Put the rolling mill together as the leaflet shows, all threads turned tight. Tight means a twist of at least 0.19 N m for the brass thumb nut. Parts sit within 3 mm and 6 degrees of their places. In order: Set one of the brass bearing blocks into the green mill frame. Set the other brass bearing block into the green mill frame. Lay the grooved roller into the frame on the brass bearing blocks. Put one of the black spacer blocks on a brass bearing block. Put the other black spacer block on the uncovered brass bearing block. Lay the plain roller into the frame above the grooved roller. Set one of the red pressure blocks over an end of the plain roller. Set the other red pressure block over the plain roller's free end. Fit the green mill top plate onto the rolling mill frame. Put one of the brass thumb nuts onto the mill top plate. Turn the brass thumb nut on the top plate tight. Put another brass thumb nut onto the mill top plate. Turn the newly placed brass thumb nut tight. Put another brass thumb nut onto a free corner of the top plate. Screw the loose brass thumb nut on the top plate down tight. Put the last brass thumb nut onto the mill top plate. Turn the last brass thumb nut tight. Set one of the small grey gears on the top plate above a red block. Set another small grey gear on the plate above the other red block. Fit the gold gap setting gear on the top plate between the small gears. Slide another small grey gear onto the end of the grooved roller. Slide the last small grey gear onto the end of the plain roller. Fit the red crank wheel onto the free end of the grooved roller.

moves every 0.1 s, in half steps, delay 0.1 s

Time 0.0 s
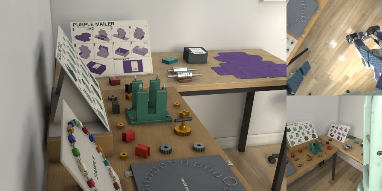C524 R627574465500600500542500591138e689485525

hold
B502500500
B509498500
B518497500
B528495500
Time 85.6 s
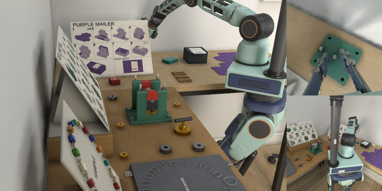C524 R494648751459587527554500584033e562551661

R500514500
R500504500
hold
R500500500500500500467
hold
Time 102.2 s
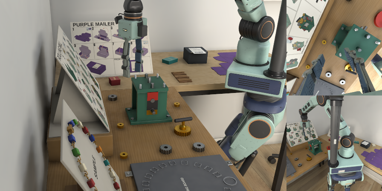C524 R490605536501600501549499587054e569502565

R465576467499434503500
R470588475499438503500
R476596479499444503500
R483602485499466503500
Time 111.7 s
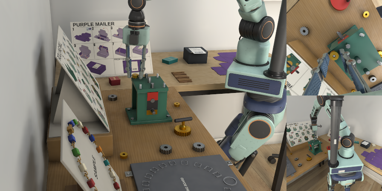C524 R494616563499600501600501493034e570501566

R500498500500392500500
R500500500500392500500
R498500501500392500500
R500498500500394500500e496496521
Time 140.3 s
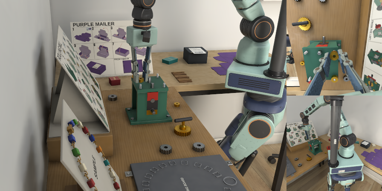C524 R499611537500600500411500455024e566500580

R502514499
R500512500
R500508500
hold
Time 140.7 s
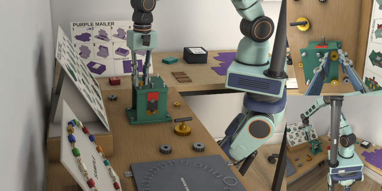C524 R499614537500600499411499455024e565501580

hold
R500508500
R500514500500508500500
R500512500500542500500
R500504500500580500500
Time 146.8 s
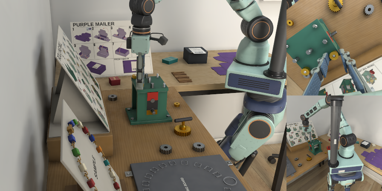C524 R499616537501600500500500400034e559505587

R500500500
R499500498500500500485
hold
R500500500
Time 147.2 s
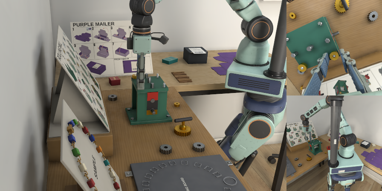C524 R499616537500600500508500400034e559505588

hold
hold
hold
R500500500500508500500
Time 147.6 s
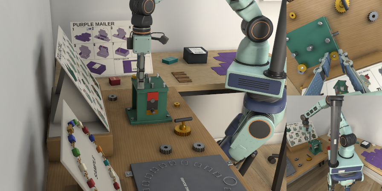C524 R499616537500600500508500400024e559505588

R500500500500540500500
R500500500498576501500
R500500500498596501500
R500500500500604500500
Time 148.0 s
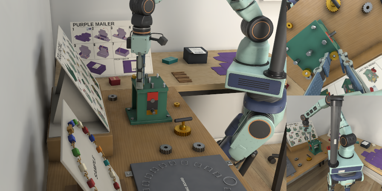C524 R499616537500600500478500402024e560504586

R500500500500608500500
R499500498498610501500
R499500498498610501500
R499500498498608501500
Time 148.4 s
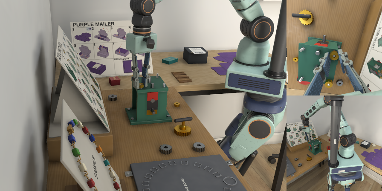C524 R499616538500600500415500448024e563502581

R499500498500606500500
R499500498500608500500
R499500498498610501500e518496469
R499500498498608501500
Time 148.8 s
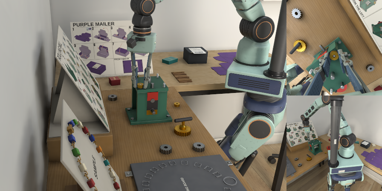C524 R500616538500600500404500528024e566501576

R499500498500608500500
R497500499500610500500
R497500499500610500500
R497500499500608500500
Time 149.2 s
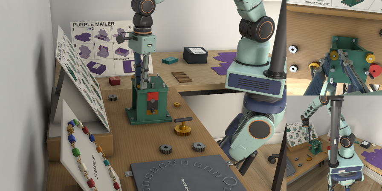C524 R500616538500600500455500589024e569501570

R497500499498608501500
R497500499498608501500
R497500499500608500500
R498500501500608500500
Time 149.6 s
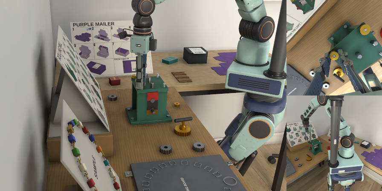C524 R500616537500600500535500594024e571501565

R498500501500608500500
R498500501500608500500e512506467
R498500501500608500500
R498500501500606500500
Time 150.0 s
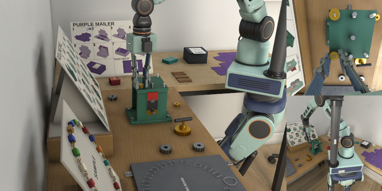C524 R499616537500600500596500528024e574503557

R499500503500600500500
R499500503500590500500
R499500503502554499500
R501500502502518499500
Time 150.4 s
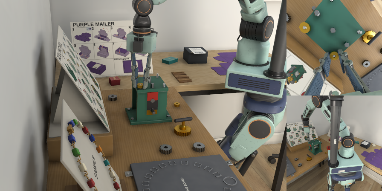C524 R499616537500600500594500465024e575504553

hold
hold
R501500502500500500510
hold
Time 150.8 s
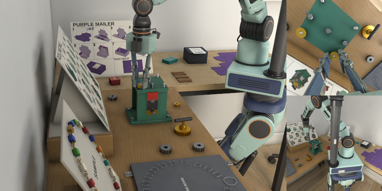C524 R499616537500600500590500457024e575504553

hold
hold
R499500498500480500500
R499500498500442500500
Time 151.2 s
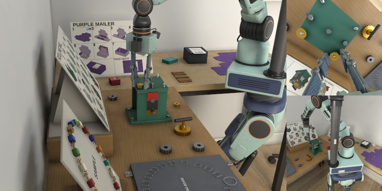C524 R499616538500600500591500459034e575504553

R500500500500412500500
R500500500501398502500
R500500500501392502500
R500500500500392500500
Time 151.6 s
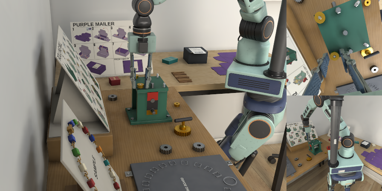C524 R499616538499600501597500525034e574503557

R500500500500394500500
R499500498500390500500
R502500499500392500500
R500500500500390500500
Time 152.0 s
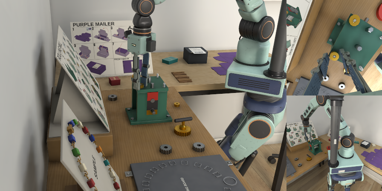C524 R499616537499600500548500588034e572501563

R500500500502394499500
R500500500502392499500e492498516
R500500500500392500500
R500500500500392500500
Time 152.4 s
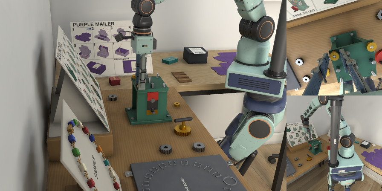C524 R499616537499600501468499595034e569501568

R500500500500392500500
R500500500500392500500
R501500502500392500500
R500500500500392500500
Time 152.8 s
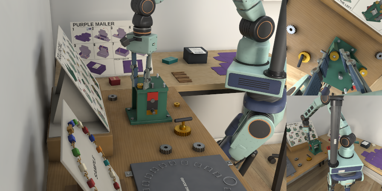C524 R499616537499600500409500541034e567501574

R500500500501392502500
R500500500501390502500
R500500500502392499500
R498500501502392499500
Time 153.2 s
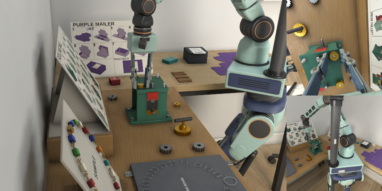C524 R500616537500600500412500452034e563502581

R498500501500392500500
R500500500500392500500e489508520
R500500500502394499500
R500500500502402499500
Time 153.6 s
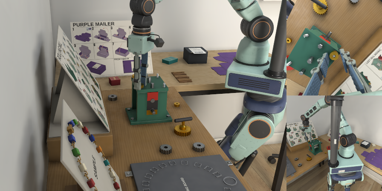C524 R499616537500600500466500406034e561503585

R500500500500430500500
R500502500500466500500
hold
hold
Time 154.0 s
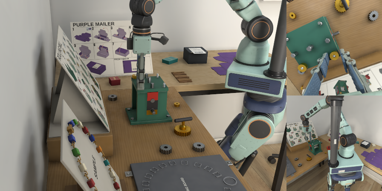C524 R499616537500600500508500400034e559505588

R500498500500500500484
hold
hold
hold
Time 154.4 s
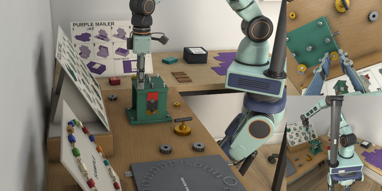C524 R499616537500600500508500400025e559505588

hold
hold
R500500500498522501500
R500502500498560501500
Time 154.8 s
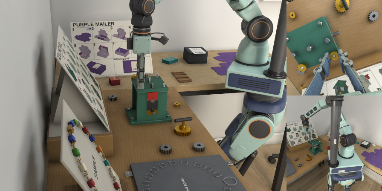C524 R499616537500600500506500400024e559505588

R502500499498588501500
R502500499500602500500
R502500499500608500500
R501500497498608501500
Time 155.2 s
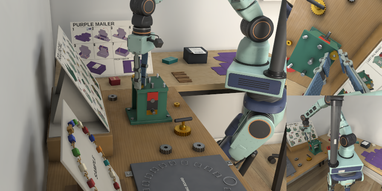C524 R499616538500600500443500418024e561503584

R501500497498608501500
R499500498498608501500
R499500498498608501500
R499500498498610501500
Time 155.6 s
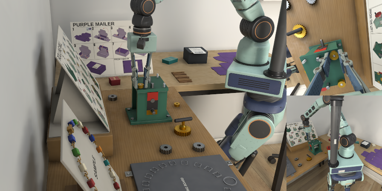C524 R499616538500600500401500486024e564502579

R499500498498610501500e516496470
R499500498498608501500
R498500496500606500500
R497500497500608500500
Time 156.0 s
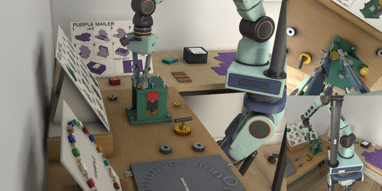C524 R500616538499600500423500564024e567501573

R497500499498608501500
R497500499498608501500
R497500499500608500500
R497500499500610500500
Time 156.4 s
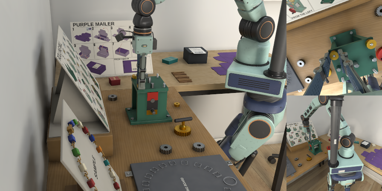C524 R500616537500600500504500600024e570501567

R497500499500608500500
R498500501500608500500
R498500501500608500500e513504469
R498500501500608500500
